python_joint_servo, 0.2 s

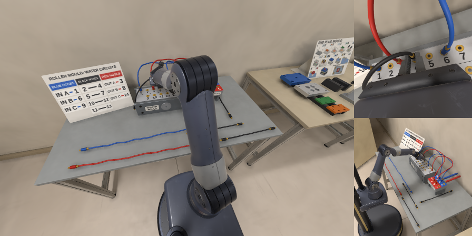R joints -13 39 72 -22 26 29, 715 120 953, 71 0 -70, 1 -100 0, 15. Torso joints 404. Base. Head -11 50. Camera 16 139 1425, 62 -13 -77, -20 -98 0
arm.servo_j([-0.235, 0.685, 1.257, -0.386, 0.449, 0.511])
arm.gripper.move(0.015)
torso.move(0.404)
base.move(0.000, 0.000, 0.000)
head.move(-0.199, 0.881)

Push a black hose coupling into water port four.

arm.servo_j([-0.234, 0.692, 1.266, -0.397, 0.434, 0.523])
arm.gripper.move(0.000)
